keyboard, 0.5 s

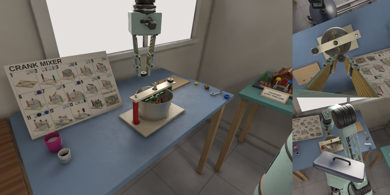R -4 271 709, 0 100 2, -97 1 -26, 31. Base. Camera 488, 2 51 86, 100 -3 0

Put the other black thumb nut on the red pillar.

> a23 f3 s106 q33 x12
